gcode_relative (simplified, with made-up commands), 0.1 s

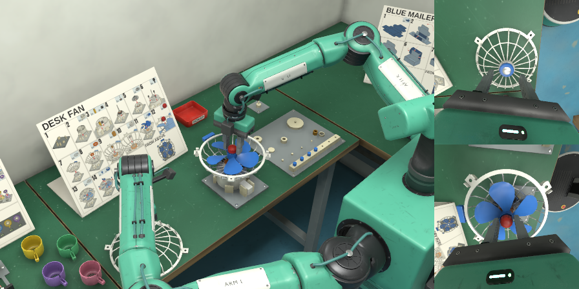R 586 48 144, 0 0 -100, -97 -23 0, 34. L 556 408 99, 0 -1 -100, -96 29 0, 58. Base. Camera -219 899 1168, 54 -53 -65, -69 -72 1

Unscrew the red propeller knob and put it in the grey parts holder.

T1 G91 G1 X0.1 Y0.3 Z-0.2 A0.0 B0.0 C-1.6 S33.8
